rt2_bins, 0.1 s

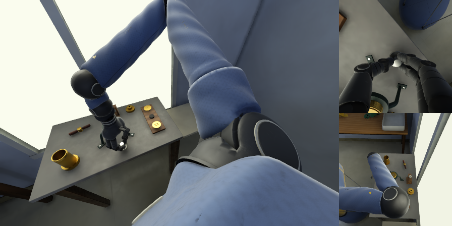R 507 -127 60, 0 0 -100, -34 94 0, 7, tips 0 -15 175, 15 13 177, -15 17 178. Base. Camera 111 -65 605, 47 -52 -71, -74 -67 0

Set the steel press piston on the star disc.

0 132 128 145 128 128 128 255 128 128 128 128 128 128 128 127 127 128 128 128
